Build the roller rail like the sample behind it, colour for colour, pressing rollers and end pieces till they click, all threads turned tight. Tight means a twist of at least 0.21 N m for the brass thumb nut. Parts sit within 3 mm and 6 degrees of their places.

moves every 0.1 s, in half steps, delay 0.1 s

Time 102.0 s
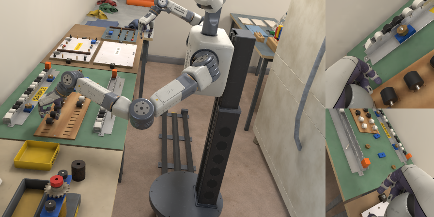C529 R491648739500600500423500437025t515519624i515575625m506543574r490540566l479539559e583629767 L399695559500600500600500500027t515483624i515425625m506457574r490460566l479461559e498660525

L500504500t500496500i500505500
Li500505500
Lt500496500i500505500
Lt500496500i500505500
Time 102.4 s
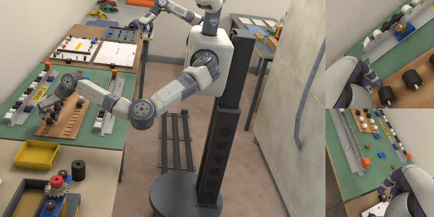C529 R491648739500600500423500437025t515519624i515575625m506543574r490540566l479539559e583629767 L399696559500600500600500500021t515479624i515430625m506457574r490460566l479461559e498660525

Li500505500
Lt500496500i500505500
Lt499496500i500505500
Lt499496500i500505500
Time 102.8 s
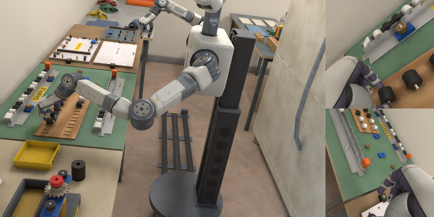C529 R491648739500600500423500437025t515519624i515575625m506543574r490540566l479539559e583629767 L399696559500600500600500500014t516475624i515435626m506457574r490460566l479461559e498660525

Lt499496500i500506500
Lt500497499i500504499
Lt501492498i501509497m500500498r500499498l500500499
Lt502486496i502513495m500500497r500500497l500500497
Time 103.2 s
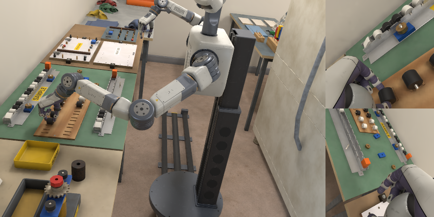C529 R491648739500600500423500437025t515519624i515575625m506543574r490540566l479539559e583629767 L399696559500600500600500500011t515474625i515438626m506457574r490460566l479461559e498660525

Lt502485496i502513495l501500497
L502488504t502484496i503514495m500500497r500500497
L505466507i502514495m500500497r500500497l501499498
L519454522m500500497l500500498
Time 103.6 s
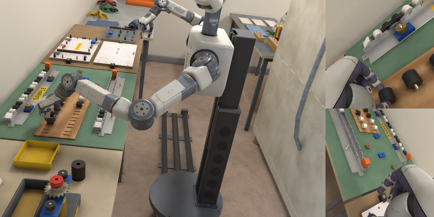C529 R491648739500600500423500437025t515519624i515575625m506543574r490540566l479539559e583629767 L400694560500600500600500500010t515473624i516439625m506457571r490460562l479461556e498659525

L547464550m500500497r500500497l500500498e506492487
L568480574m500500497l500500498
L577492583
L580498586m500500497r500499498l500499498
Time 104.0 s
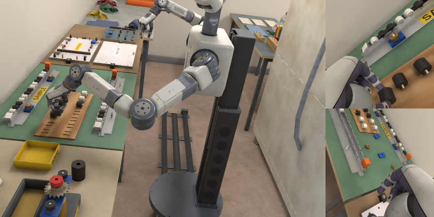C529 R491648739500600500423500437025t515519624i515575625m506543574r490540566l479539559e583629767 L410688571499600500600501500010t515472624i515439625m507456567r490460559l479460554e500660523

L580502586
L580502586m500500497r500499498l500499498
L578500585
L578500585
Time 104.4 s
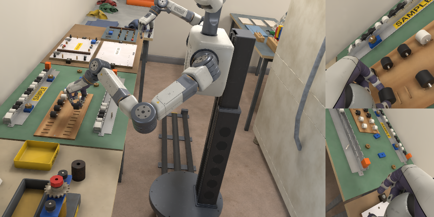C529 R491648739500600500423500437025t515519624i515575625m506543574r490540566l479539559e583629767 L426688588499600500600501500010t515472624i515439625m507456564r491459557l479459552e501665526

L578500587m500499499r499499499l500499499
L578500585
L580500584e482518547
L568504574r500498499e484516544
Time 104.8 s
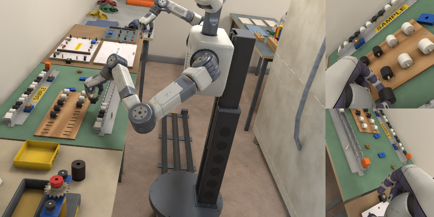C529 R491648739500600500423500437025t515519624i515575625m506543574r490540566l479539559e583629767 L443688605499600500600501500010t515472624i515439625m507455563r490458556l478458551e498669534

L547514552
L528518531
hold
L502502502
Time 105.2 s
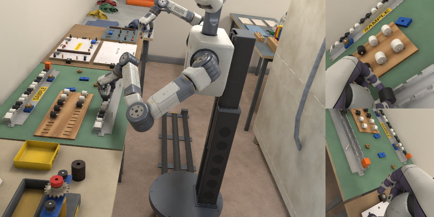C529 R491648739500600500423500437025t515519624i515575625m506543574r490540566l479539559e583629767 L452690615499600500600501500010t515472624i515439625m507455563r490457555l478458551e497672539

hold
hold
L498508500
L496514501
L498520498
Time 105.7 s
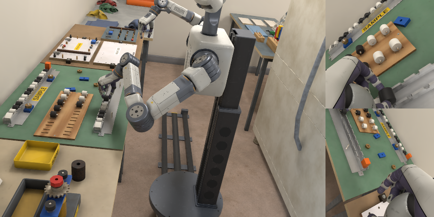C529 R491648739500600500423500437025t515519624i515575625m506543574r490540566l479539559e583629767 L452691615500600500600500500010t515472624i515439625m507455563r490457555l478458551e497672539

L500522498
L500522500
L500516500
L500508500
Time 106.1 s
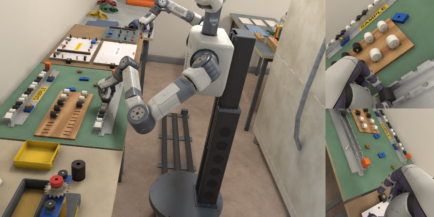C529 R491648739500600500423500437025t515519624i515575625m506543574r490540566l479539559e583629767 L451695615500600500600500500010t515472624i515439625m507455563r490457555l478458551e499674539

hold
hold
Lt501493498i501507498
L500496500t500501500i500501500
L498486500t500502500i500498500
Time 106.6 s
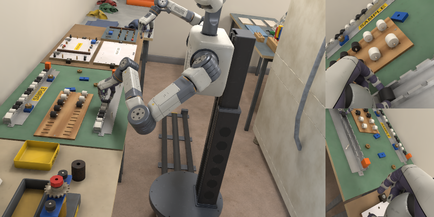C529 R491648739500600500423500437025t515519624i515575625m506543574r490540566l479539559e583629767 L451696615500600500600500500011t515473624i515438625m507455563r490457555l478458551e499674539

L494474501t500504500i500496500
L486476500t500506500i500491500m500500502r500501502l500501501
L478484501m500503504r500504504l501502505
L476494501t500501500m500502507r500501505l500502504
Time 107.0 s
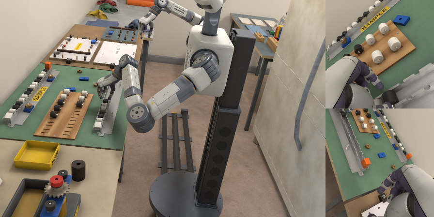C529 R491648739500600500423500437025t515519624i515575625m506543574r490540566l479539559e583629767 L449692615500600500600500500019t515478624i515432626m507455564r490457556l478459551e497672540

L478502501500502500500m500501507r500501503l501502504
L488508500m500499506r500500506l500501504
L496514499m499499504
L502520500m499499503l500500503
